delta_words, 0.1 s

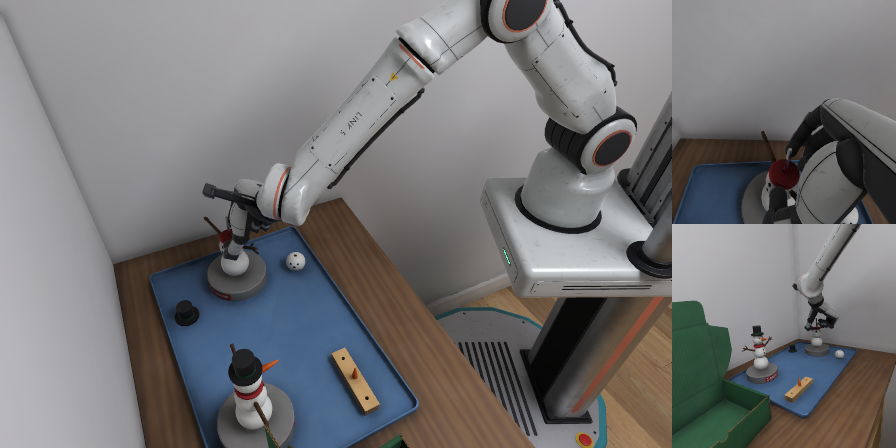R -213 682 708, -45 89 -2, -9 -2 100, 30, tips 23 31 156, 23 102 157, 9 62 106, -14 57 94, -30 55 84. Base. Camera 814, 1 67 74, 100 -1 0

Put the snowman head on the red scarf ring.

R right 7 up 13 away 2 close 1t500500500i500500500m499500500r500500500l500500500 B500500500
